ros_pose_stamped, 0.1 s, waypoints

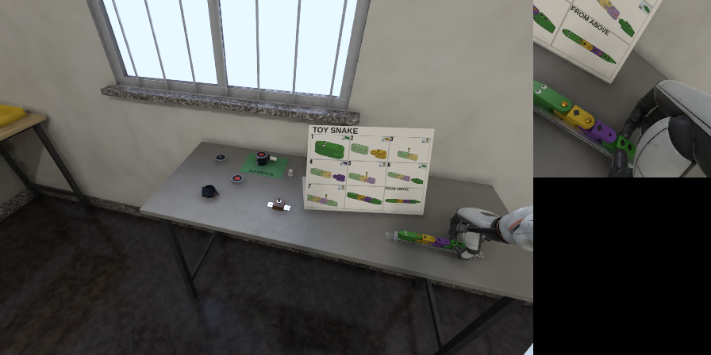R 683 -186 11, 3 -2 -100, 100 8 3, 6, tips 24 45 154, 25 82 157, 9 64 89, -14 61 80, -31 59 72. Base. Camera 22 186 678, 73 28 -63, 36 -93 0
pose: {position: {x: 0.6829, y: -0.1864, z: 0.0115}, orientation: {x: 0.678, y: 0.735, z: 0.005, w: 0.019}}
gripper: {position: 0.0063}
thumb: {thumb_x: 0.0235, thumb_y: 0.0454, thumb_z: 0.1544}
index: {index_x: 0.0255, index_y: 0.0823, index_z: 0.1569}
middle: {middle_x: 0.0091, middle_y: 0.0637, middle_z: 0.0890}
ring: {ring_x: -0.0141, ring_y: 0.0609, ring_z: 0.0795}
little: {little_x: -0.0311, little_y: 0.0592, little_z: 0.0720}
base: {forward: 0.0000, left: 0.0000, turn_left: 0.000}

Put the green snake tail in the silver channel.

pose: {position: {x: 0.6826, y: -0.1846, z: 0.0116}, orientation: {x: 0.678, y: 0.735, z: -0.002, w: 0.014}}
gripper: {position: 0.0000}
thumb: {thumb_x: 0.0253, thumb_y: 0.0530, thumb_z: 0.1513}
index: {index_x: 0.0267, index_y: 0.0749, index_z: 0.1534}
middle: {middle_x: 0.0091, middle_y: 0.0638, middle_z: 0.0890}
ring: {ring_x: -0.0143, ring_y: 0.0612, ring_z: 0.0794}
little: {little_x: -0.0302, little_y: 0.0585, little_z: 0.0727}
base: {forward: -0.0001, left: 0.0009, turn_left: 0.000}
